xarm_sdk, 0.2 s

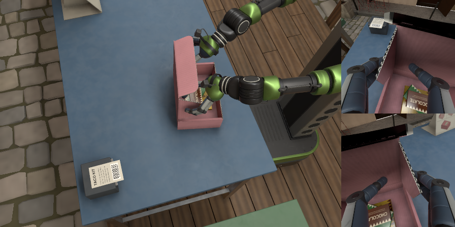R 601 -72 182, 76 -25 -60, -31 -95 -1, 44, tips 0 -32 145, 12 28 146, -12 29 146. L 624 139 183, 79 6 -61, 9 -100 1, 43, tips 0 32 146, 12 -29 146, -12 -29 146. Base. Camera 767 598 1105, -7 -42 -90, -99 17 0
right.set_servo_cartesian([601.1, -71.7, 182.4, -179.3, -52.8, -18.9])
right.set_gripper_position(294)
right.move_thumb(0.0, -32.0, 145.4)
right.move_index(11.5, 28.4, 145.6)
right.move_middle(-11.5, 29.0, 146.0)
left.set_servo_cartesian([623.6, 138.9, 183.0, 178.7, -52.7, 6.1])
left.set_gripper_position(293)
left.move_thumb(0.0, 31.6, 145.8)
left.move_index(11.5, -28.5, 145.8)
left.move_middle(-11.5, -29.2, 146.5)
base.move(0.0, 0.0, 0.0)

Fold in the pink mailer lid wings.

right.set_servo_cartesian([571.4, -99.7, 181.9, -180.2, -53.0, -7.7])
right.set_gripper_position(304)
right.move_thumb(0.0, -32.5, 145.4)
right.move_index(11.5, 30.5, 146.7)
right.move_middle(-11.5, 29.1, 145.9)
left.set_servo_cartesian([601.6, 172.9, 182.6, 179.5, -52.8, -5.2])
left.set_gripper_position(304)
left.move_thumb(0.0, 32.0, 145.8)
left.move_index(11.5, -29.7, 146.3)
left.move_middle(-11.5, -29.5, 146.4)
base.move(0.1, 0.0, 0.0)
